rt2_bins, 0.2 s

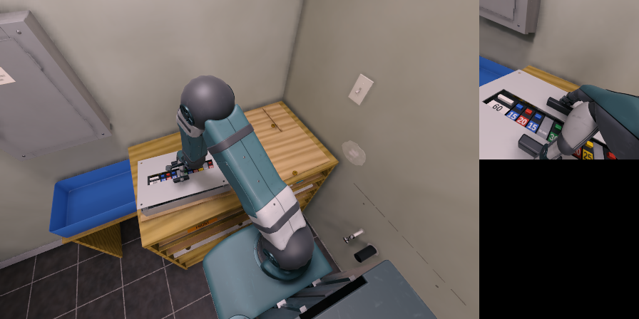R 564 189 129, 3 34 -94, 99 -13 -1, 96, tips 15 -13 123, 21 107 124, 3 107 125. Base. Head -24 54. Camera 7 143 870, 54 -24 -81, -41 -91 0

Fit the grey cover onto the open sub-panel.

0 128 127 129 128 128 128 17 128 128 128 128 128 128 128 128 128 128 128 128 128 128
